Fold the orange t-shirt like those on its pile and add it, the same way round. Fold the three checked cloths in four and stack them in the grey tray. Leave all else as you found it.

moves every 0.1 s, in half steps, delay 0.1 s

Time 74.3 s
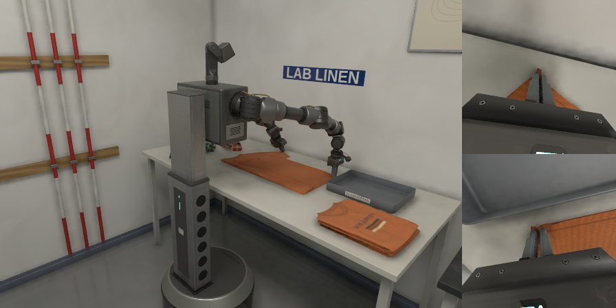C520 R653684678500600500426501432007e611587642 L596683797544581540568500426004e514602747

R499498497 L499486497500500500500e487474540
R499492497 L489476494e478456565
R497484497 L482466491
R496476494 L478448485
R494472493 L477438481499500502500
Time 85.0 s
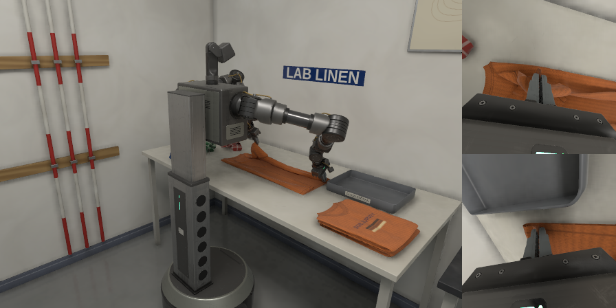C520 R633681660539585536438553442004e613585582 L546650751541582539568501426004e504550767

L545440546497500501500
L548446549
L552458551497500501500
L552472549e483488511
L555486552e491498507
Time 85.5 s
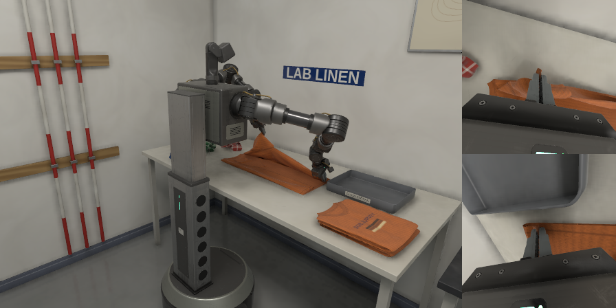C520 R633680660539585536438553442004e613585582 L558638762540584537568500427004e497543772

L557498555
L560506558503500499500
L561512561503500497500
L562514559
L558518555504500495500
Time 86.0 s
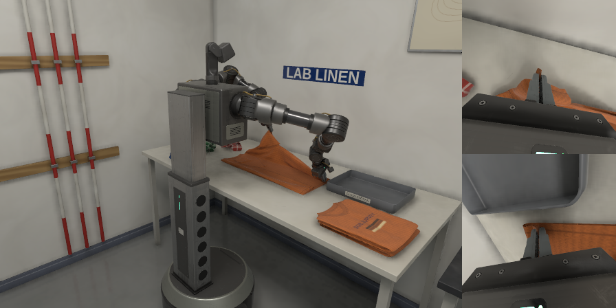C520 R633680660539585536438553442004e613585582 L571639774541583538568500427004e497546773

L555522552
L550530550504500495500
L549542548504500495500
L547552545504500495500
L544562544504500495500e524574487
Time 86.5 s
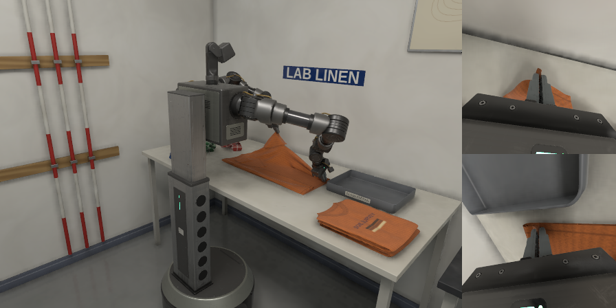C520 R633680660539585536438553442004e613585582 L584646786543581540568500426004e502556771

Re499502497 L541566540504500495500e523578483
L534572534506500496500
L531568531506500496500
L525566524506500496500e513578477
L518558520504500495500e509572482
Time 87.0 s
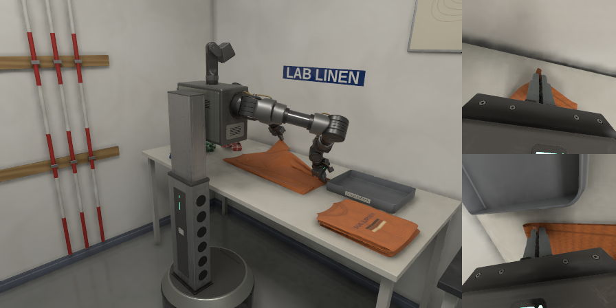C520 R633681660539585536438553442004e613586582 L593661795546578542568500426004e507573766

L510546512
L505530508503500497500
L503514503
hold
hold
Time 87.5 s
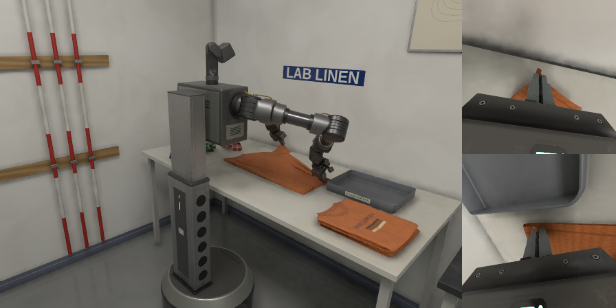C520 R633681660539585536438553442004e613586582 L596669797548576543567500426004e509584763

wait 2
L496496499
L493488495
L489472490499500502500
L483460483
L476450478497498503500
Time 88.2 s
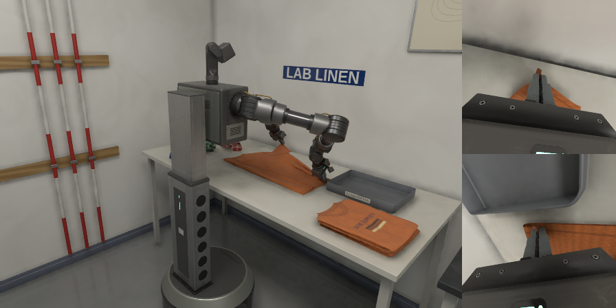C520 R633681660539585536438553442004e613586582 L595667796547577543567500426004e508582764

L470448472
L467446469497500503500
L464448465497500503500
L462450463497500503500
L459452460497500503500
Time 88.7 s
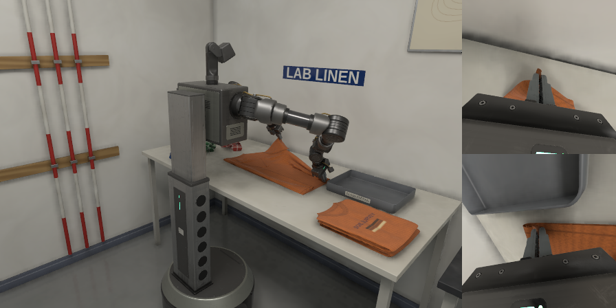C520 R633681660539585536438553442004e613586582 L588655789546578542568500426004e503570771

L458454457496500505500
L454456456
L453466455e486458508
L451474452499500504500e487466506
L451480452e490474505
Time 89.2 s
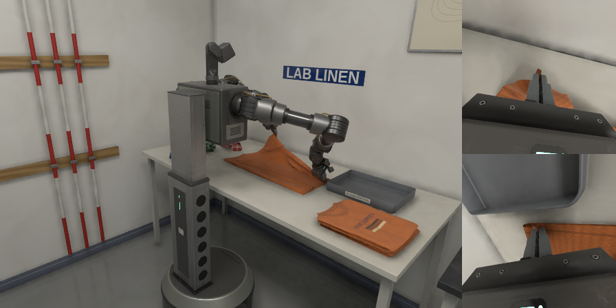C520 R633681660539585536438553442004e613586582 L578645780544580540568500427004e498560775

L450484450497500503500e492480504
L448488449
L446492448497500503500
L448496449
L450500452
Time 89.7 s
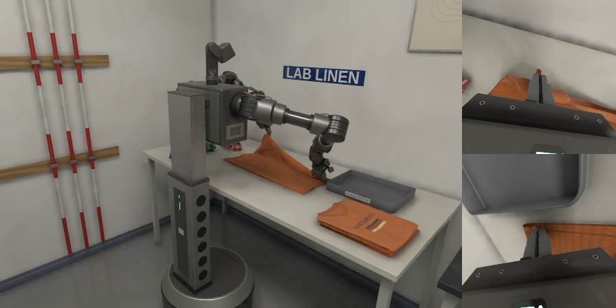C520 R633681660539585536438553442004e613586582 L566642768543581539568499426004e496555776

L451514452502500501500
L453526455503500499500
L454540456503500499500e530512477
L458544459503500499500e538502467
L459548461503500499500e542506462
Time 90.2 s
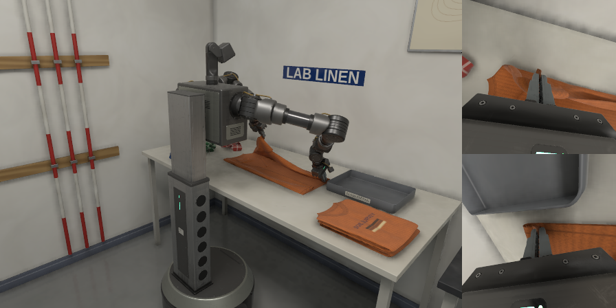C520 R633680660539585536438553442004e613586582 L553646757544581540568500426004e501556772

L462550465503500497500
L465554468503500497500e538536465
L467556469503500497500e548530451
L470558472503500497500e549534448
L472560473503500497500
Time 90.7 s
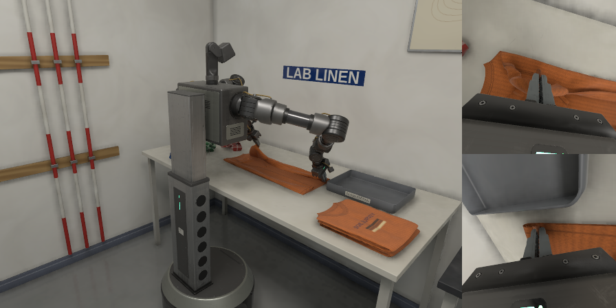C520 R633680660539585536438553442004e613586582 L545659749546578542568500426004e511562762

L475564476503500497500
L479562482503500497500
L482560485503500497500
L488552487503500497500
L491538490
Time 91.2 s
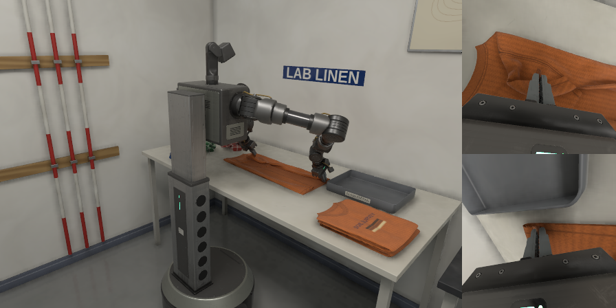C520 R633681660539585536438553442004e613586582 L540672744548576544568500426004e515574756

L496524494
L498512499
hold
hold
hold
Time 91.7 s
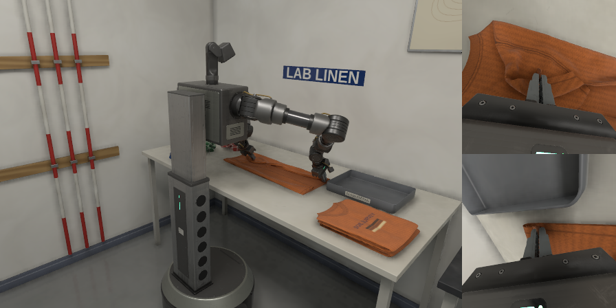C520 R633681660539585536438553442004e613586582 L539678743548576544568500426004e516581754

hold
L498500499500500500510
R498498499497500503511 L498500499500500500511
R496498499493500508500 L497502497
R495496496490500511526 L496502494500500500515
R491498490486500514500 L492504493
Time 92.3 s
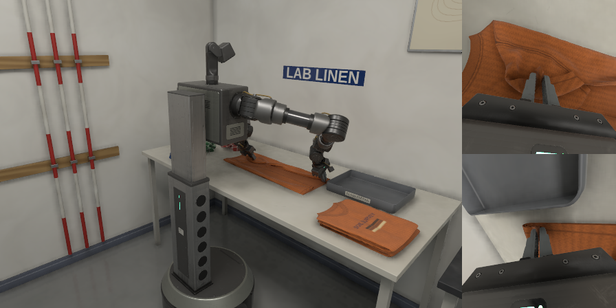C520 R633680660537586534437550441012e614585583 L538678743548576544568500426015e516581754

R486496486484500515515 L490502492497500501512
R480498484483500517500e509482529 L490502492
R479498482480500518505e511478529 L488500491497500503500
R473500475479500522500 L487496489496500505500
R467500469476500525504 L486488486495500507505
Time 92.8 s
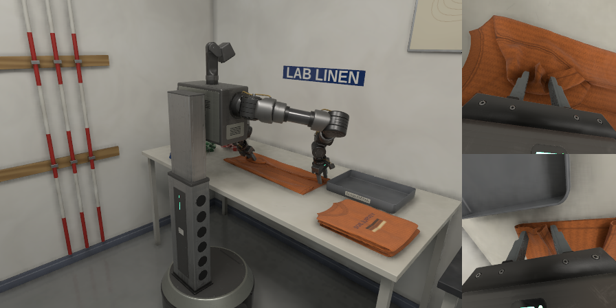C520 R629680657524595522431532436046e616580589 L536678741547577543568500426040e516581753

R462502465476500525500 L488482487493500506500
R463498467477496523500 L489476490493500508500
R467482475481484517500 L493466506493498508500
R470460483486472508496 L499454521493498508500e475438544
R471436492493464502500 L503442537493500508500e456424563
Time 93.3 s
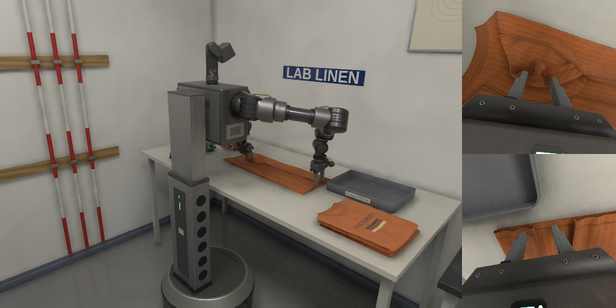C520 R621678650506600506431508428050e617577593 L534673740542582539568500427045e514573758

R473420499496460501497 L507436545491500507500
R475422504496460501500 L510438548491498507500
R479434511496460499500 L513448547492496505500
R481450517497460497500 L514458543490492503500
R482458521499460496500 L515464540490488498500
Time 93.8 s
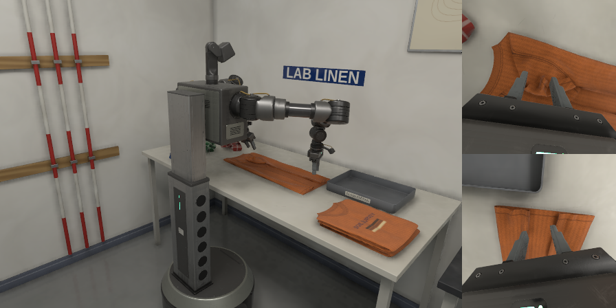C520 R615662650505600504457506410045e617568592 L536659750537586535569499428045e501558772

R478462524499460496500 L516466538491484497500
R475464527500460494500e502470529 L515468535491484497500
R472466530498460493500e503470533 L515468535492484497500
R471468532498462493500e502466541 L515472535492484497500
R468470535500460494500e499464542 L517476534491484497500
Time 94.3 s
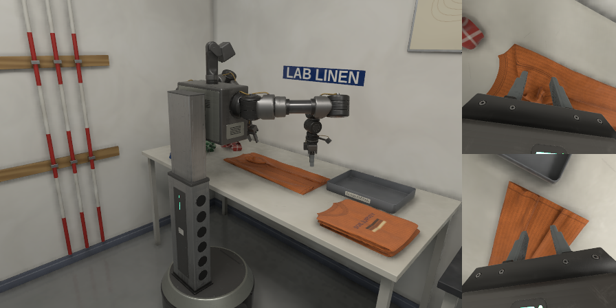C520 R611654656508600506486507401045e618563597 L539652758534588532577493436045e493553778

R467470539500460494500e500462547 L519474535491484497500
R462478539500460494500e499474551 L516482531491484497500
R460478545500460494500 L520480533493484495500
R459480549500460494500 L521484531493484495500
R457484548499462496500 L521486531492484497500
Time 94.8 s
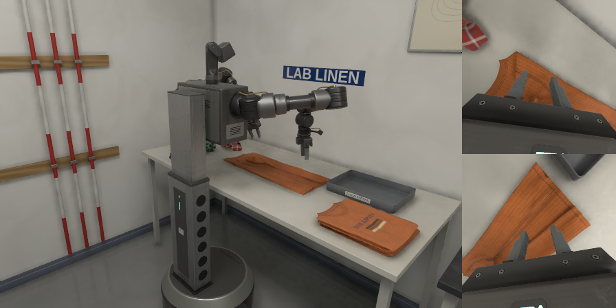C520 R602647666511599509522506403045e618555611 L544647766533589531585487449045e487550782

R458490546499466496500 L520490527492486497500
R464494540499470496500 L518494521492488497500
R472498530501478496500 L514498514494490498500
R482498519501486498500 L509498510
R490500509500494500500
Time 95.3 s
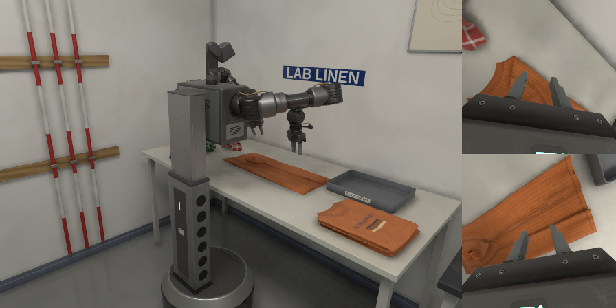C520 R594645675513599511544504410045e617554621 L548645771531591529589483458045e485550783

hold
R500500500500498500500
hold
hold
hold
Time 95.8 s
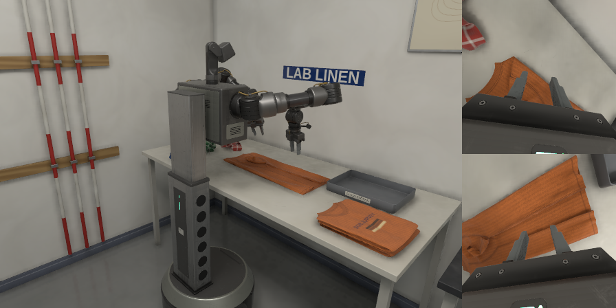C520 R593645676512599512547504412045e617554623 L549645772531591529589482459045e485550783

L502506494499502502500
L502514488499504504495
L504530478497512509500
L503542469495518513490e526520486
L504556461491522518500
L503560456491526520496
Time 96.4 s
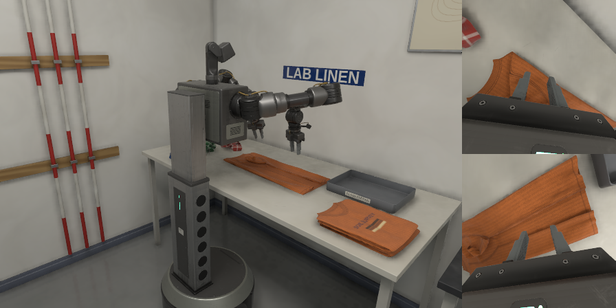C520 R593645676513599512547504412045e617554623 L549651767527593524587487452035e488553782

L501564456491528520500
L498564459492528521497
L497564463492526521500
L498562465491522520500
L497564467490518516500
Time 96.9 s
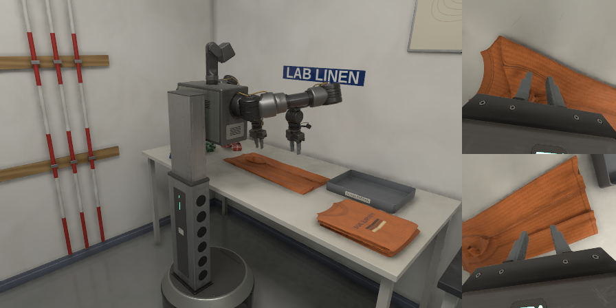C520 R593645676513599512547504412045e617554623 L549666758515598513576497435028e496562777

L495566468491514514500
L491560473491512512500e520540482
L488548474490510511500e519532483
L484534473490506509500
L477522470493504508500
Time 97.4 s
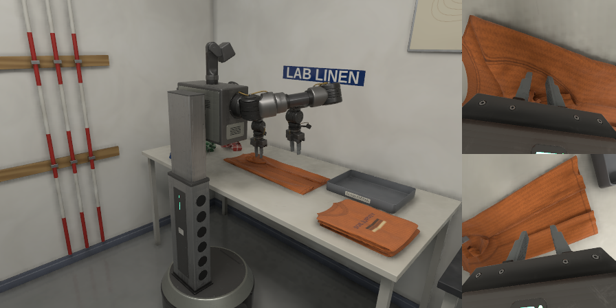C520 R593645676513599512547504412045e617554623 L547680751505600504568500427028e502572772

L471512470493500506500
L469506467496500505500
L466504466497500503500
L466500464
L464500464
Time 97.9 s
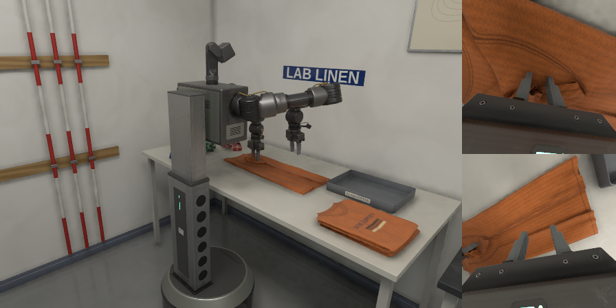C520 R593645676512599512547505412045e617554623 L540682743500600500568500426028e501575772

L463500461
L461500462
L461500462
L459500460e503502497
L460500458e507502494
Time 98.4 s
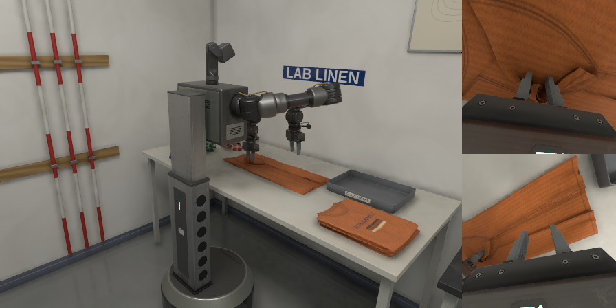C520 R593645676512599512547504412045e617554623 L531682735500600500568500426028e501576773

L456500456e507506492
L455500454e507510492
L454500456e510508489
L461498462e510506489
L473496475
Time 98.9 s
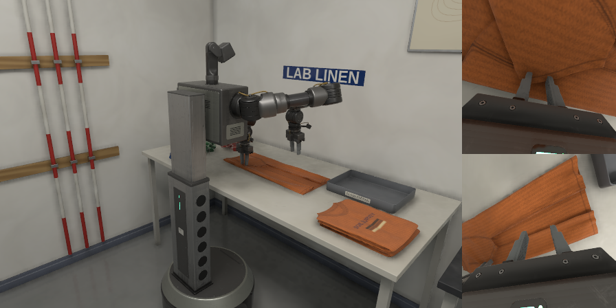C520 R593645676512599512547504412045e617554623 L521682725501600500568500426028e502577771

L483486487501498498505
L490460505503496497500
L489432517507494494508
L492418527507488492500
L495420532508484490503
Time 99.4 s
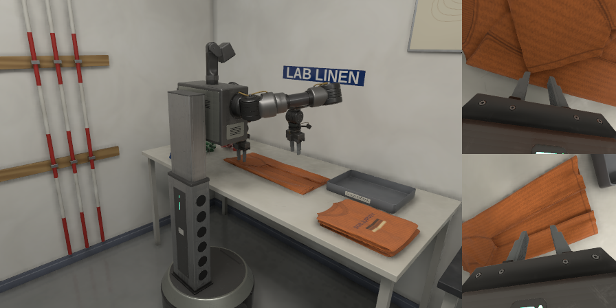C520 R593645676512599512547504412045e617554623 L517673724504600503570500428036e503572771

L503424544509478488500
L514428556509476486503
L523428570507474486500e454426526
L531430579507476486500
L534434583507478486500
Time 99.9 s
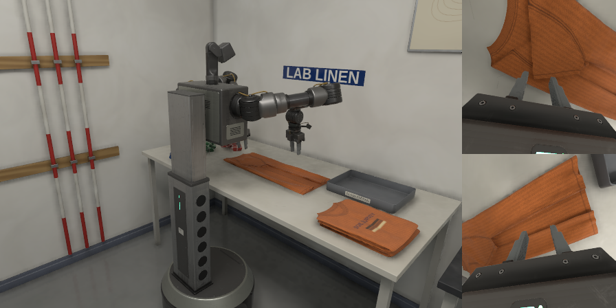C520 R593645676512599512547505412045e617554623 L521654739514598512583495444042e493552778

L534444576509480488500
L526460558505484491500
R500500500 L518474538504490495503
L510488521
L504496508
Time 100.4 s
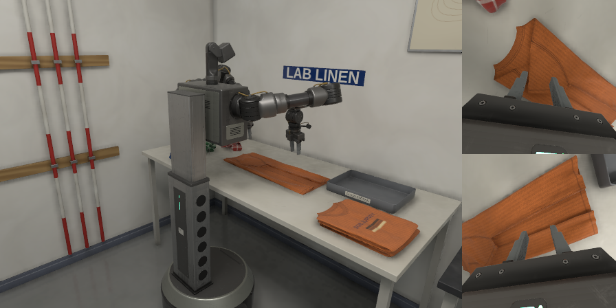C520 R593645676512599512547505412045e617554623 L527645751519597517588491453045e485545782

hold
hold
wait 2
B496500500
B484500500
L498498499501500498500 B470500500
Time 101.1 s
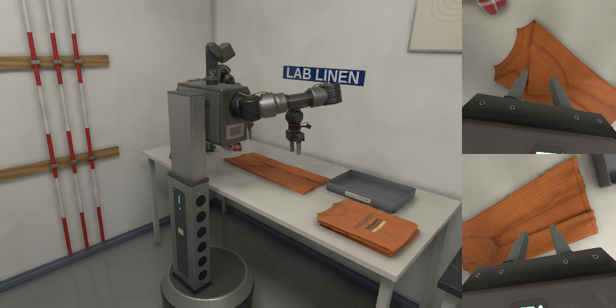C520 R592645676512599512547504412045e616554623 L526645751518597517588492453045e485545781

B464500500
B470500499
B485500498
B496500493
L513510511 B501500483
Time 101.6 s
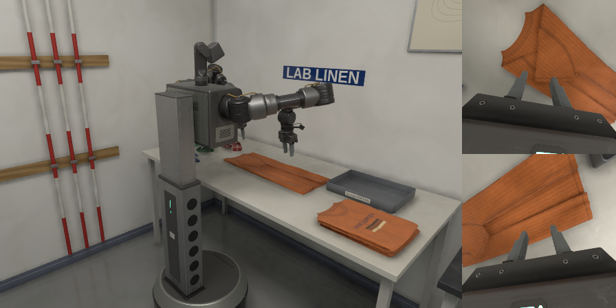C520 R582644665513598512547505412045e606554612 L516644741520596518588491453045e476545772

B501500470
R496498492 L498496493 B501500457
R494494487 B500500447
B500500437
R504502501500502500500 L504502499 B500500429
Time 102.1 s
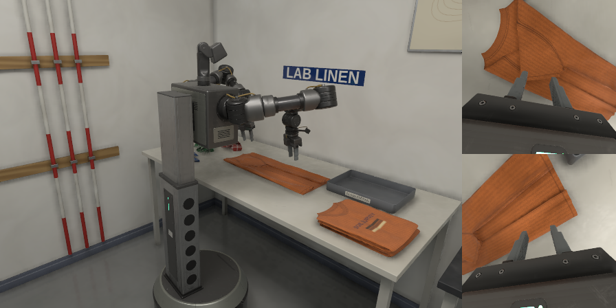C520 R586645649514598510535505406045e603554596 L531644732522596515581491442045e491545769

R503502503 B500500423
B500500420
R498498495 B500500417
B500500417
L500500500 B500500419
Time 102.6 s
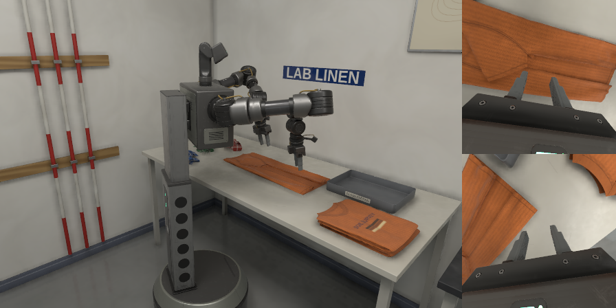C520 R585645613516598505506504400045e587554558 L555645708525597508561491422045e526545755

R499500502 B500500422
B500500427
B500500436
B500500445
R499498502 B500500455
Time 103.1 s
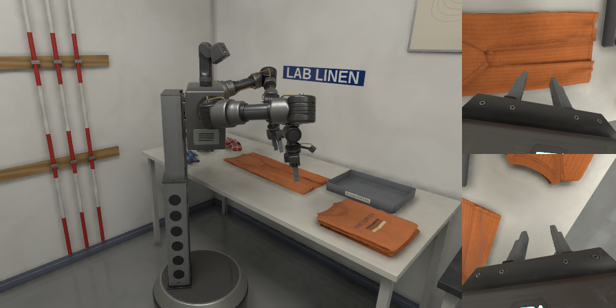C520 R574645578517598501479505402045e558554523 L572645678526597501538491408045e559545729

R501500504 L499500504 B500500466
B500500478
R501500504
R501498504500498500500 L499500504
R501498503
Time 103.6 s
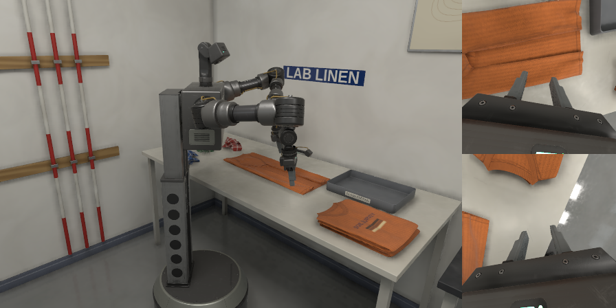C520 R570645571517598500473505404045e550554516 L574645671526597499531491405045e565545722

hold
hold
hold
R503500510500496500500 L509502499503498499500
R507502522500492500500e511492517 L520504497503496499500
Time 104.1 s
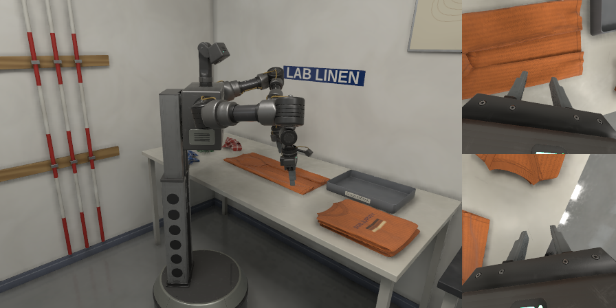C520 R570645571517598500473505404045e550554516 L574645671526597499531491405045e565545722

R515504542503484499500e518490532 L541508492506492496500
R524506558503478497500e524500539 L561514490508490495500
R529510577505470498500e531514550 L579520487512486491500
R532516586505464498500e533520555 L590524486514484490500
R533522591505460498500e531520554 L593526485516482491500
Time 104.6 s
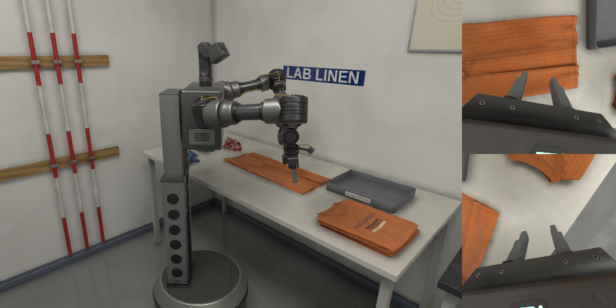C520 R575646584518598505490507401045e555554524 L587648669530595508538496408045e567547715

R533524589506460496500 L590528488516482491500
R532526586508460496500 L585528489515482488500
R530528581508462496500 L580530491515482488500
R529530577506462496500 L576532496517482489500
R529532572506462496500 L572534496514482490500
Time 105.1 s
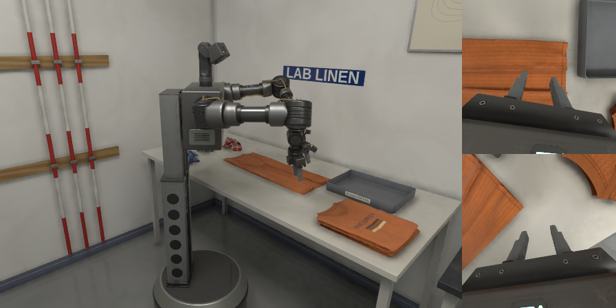C520 R583653604517597515522512403045e562561537 L607655666534591524552504414045e570555698

R530536569505464493500 L568536499512484490500
R529540566506466489500 L564538500507486492500
R531548567505470487500 L563544502504488495500
R534554566504472484500e511540551 L563548502499488496500e490576462
R532560563504474482500 L561552503498490495500e490588462
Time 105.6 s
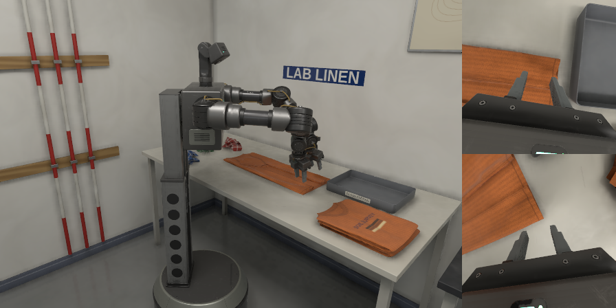C520 R590662620518595524549512414045e566569548 L623664666535587535562507422045e569568682

R530562558504474482500 L554554505498490495500e484594458
R525560548504474482500 L545554506498490495500e475590446
R517554534504476482500 L531550503499490497500e460588430
R511544517503482486500 L515542506499492497500e458580427
R504538508501490492500 L506534500e456568435
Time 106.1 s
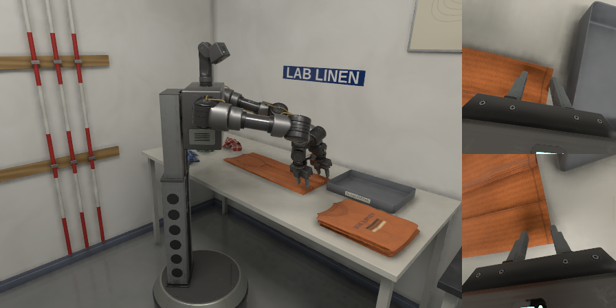C520 R597676632525592531567506426045e567580558 L634676667534587537569504427045e564589671

R502530501 L502528501499498497500e468548459
R497528501 L503524497e482532480
R500520500500500500497 L500520500e496512499
R500516500 L498516499e504500508
R501510498 L497510501500500500497e505496508
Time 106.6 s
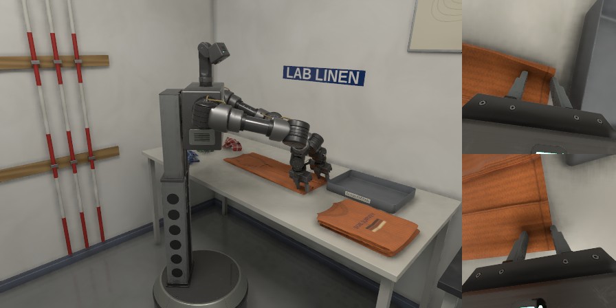C520 R597683632526591531570504428042e566585559 L634682667534587536570503428045e557600662

R498510499 Le503498503
hold
L500508500500500500496
hold
R498510499501500503503 L499506502501500503503
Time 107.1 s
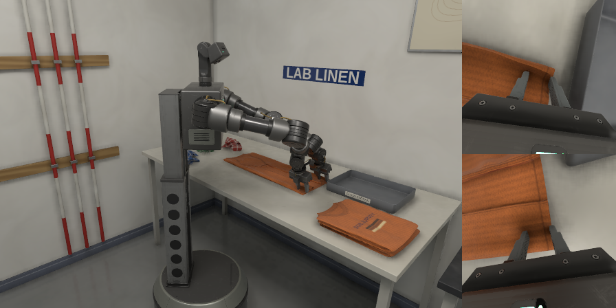C520 R597683632527591531570504428042e566586559 L634683667535586537570502429041e558599663

Le496502499
hold
R501510498499500502497
hold
hold
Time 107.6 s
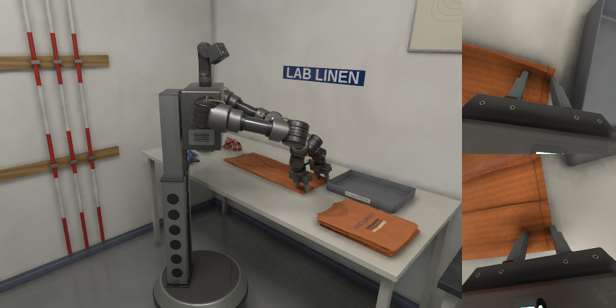C520 R597683632527591531570504429045e566586559 L634683667534586537570503429044e558599663

R499510497501500503500
hold
hold
R497508501499500502496 L497506501499500502494
R495506502499500502490 L497506503499500502490
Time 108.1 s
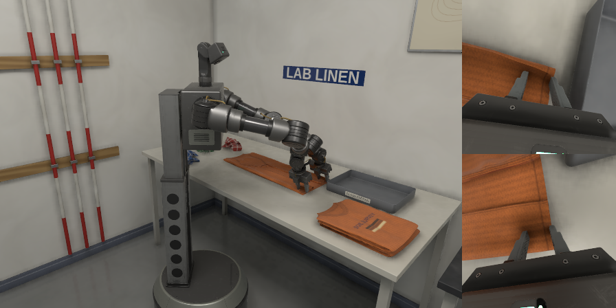C520 R597683632527591531570504428038e566586559 L634683667534586537570503429044e558599663

R493506506 L496506505500500500490e508492514
R493506506501500503494 L493504506500500500490e509496516
R493506506 L493506508499500502492
R492506505501500503493 L492506510501500503490
R491506507 L492504510501500503494
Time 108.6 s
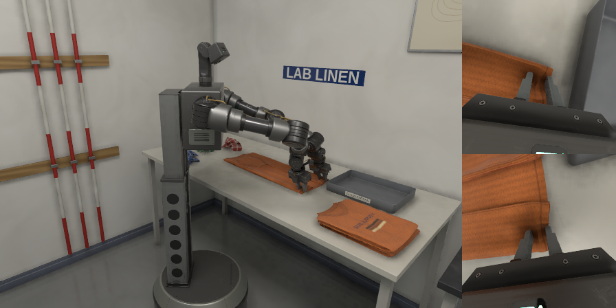C520 R596683633527591532570504429020e566586560 L633683667535586537570502428024e560597666

R492506505499500502494 L490504509501500503490
R493506506 L492504510e511492534
R493506506499500502493 L493504508500500500493
R491506507499500502493 L492504510500500500493
R491506507 L493504508
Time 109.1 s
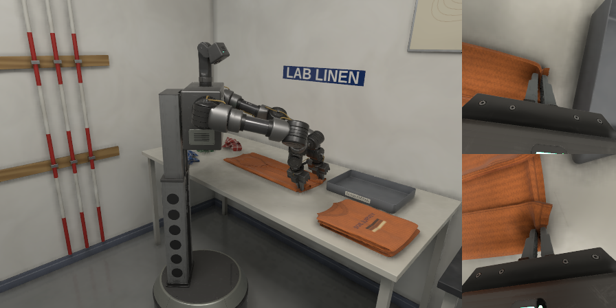C520 R594683635527591532570504429008e566586561 L631683669535586537570503428007e563594673

L495504509
hold
R497506501
L499504502
R497506501
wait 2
R497500501 L499498502
R497494501 L499492504
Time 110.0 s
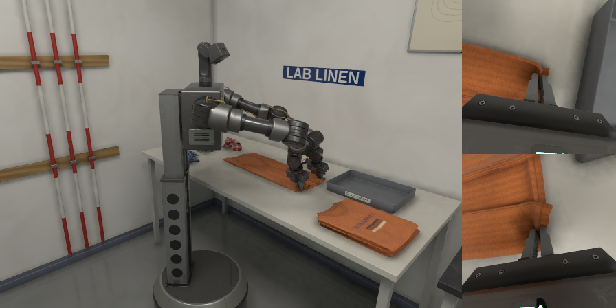C520 R594683635527591531570504429008e566586561 L631683670535586537570503428007e564594675

R497478503 L499476504
R497462503 L498462506
R494446504 L496446505
R494440504 L494440504
R494438504 L494438504
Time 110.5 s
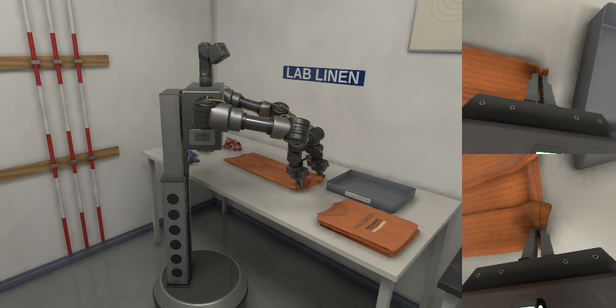C520 R593675636526591531570505429008e567580560 L630675671534586537570503428006e567586682

R496438505 L496440505
R497444503 L496444505
R497452503 L496452505
R497464503 L497464503
R497476501 L499476502e503474499
